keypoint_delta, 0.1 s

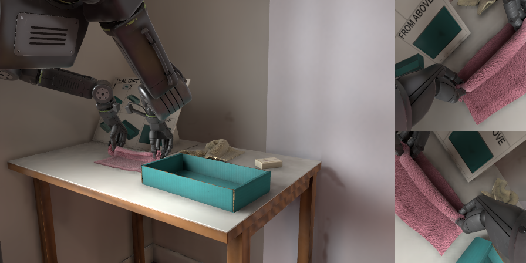R -139 302 1092, -14 93 -35, 35 37 86, 0, tips 14 42 101, 18 50 106, 1 47 104, -10 42 102, -23 44 92. L -291 302 1192, -22 93 -30, -55 -37 -75, 0, tips 13 -38 102, 18 -49 105, 2 -47 104, -11 -43 103, -23 -44 92. Base. Camera 1082, 0 20 98, 100 1 0

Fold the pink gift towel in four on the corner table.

R504504511494489480493493479t506531476i498471485m503490495r500500500l500500500 L507504509487489485487493483t507465473i497527486m503510495r500499500l500500500 B500500500
